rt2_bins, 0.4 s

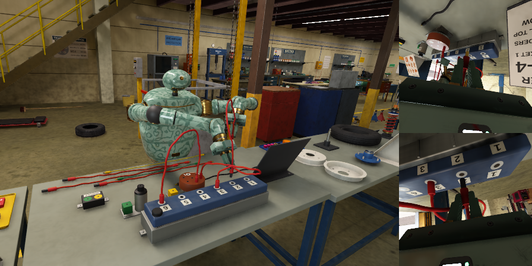R 725 3 167, 71 -1 -70, 1 100 0, 15. L 528 158 236, 49 -50 -71, 71 70 0, 11. Base. Camera 1465 -624 627, -81 50 -31, 50 86 6

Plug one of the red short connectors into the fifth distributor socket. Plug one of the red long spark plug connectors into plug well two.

0 138 127 124 128 128 128 255 128 128 128 128 128 128 255 128 128 128
